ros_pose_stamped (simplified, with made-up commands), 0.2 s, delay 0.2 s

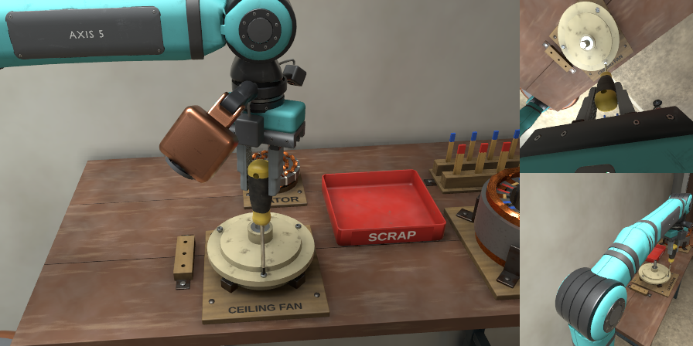R 649 192 232, 0 -6 -100, 100 -8 0, 31. Camera 841 -394 639, -26 80 -53, 95 30 -3
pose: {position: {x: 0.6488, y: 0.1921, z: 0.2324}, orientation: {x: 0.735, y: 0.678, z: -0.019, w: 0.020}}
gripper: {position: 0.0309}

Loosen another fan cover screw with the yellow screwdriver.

pose: {position: {x: 0.6489, y: 0.1925, z: 0.2285}, orientation: {x: 0.715, y: 0.699, z: -0.019, w: 0.020}}
gripper: {position: 0.0217}
